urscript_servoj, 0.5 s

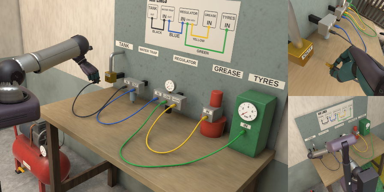R joints -10 77 66 64 79 -100 -21, 631 268 115, 34 5 -94, 14 -99 0, 4, tips 18 33 124, 16 59 125, 7 45 63, -10 43 56, -22 42 51. Torso joints 705. Base. Camera -236 -1184 684, 61 70 -36, 77 -64 6
servoj([-0.1732, 1.3477, 1.1531, 1.1205, 1.3826, -1.7494, -0.3734])
rq_move(246)
set_thumb([0.018, 0.033, 0.124])
set_index([0.016, 0.059, 0.125])
set_middle([0.007, 0.045, 0.063])
set_ring([-0.010, 0.043, 0.056])
set_little([-0.022, 0.042, 0.051])
set_torso([0.705])
set_base([0.000, 0.000, 0.0000])

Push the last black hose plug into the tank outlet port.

servoj([-0.2188, 1.3787, 1.1284, 0.9668, 1.3650, -1.7204, -0.4581])
rq_move(255)
set_thumb([0.018, 0.043, 0.121])
set_index([0.018, 0.048, 0.121])
set_middle([0.007, 0.044, 0.063])
set_ring([-0.011, 0.042, 0.056])
set_little([-0.021, 0.041, 0.051])
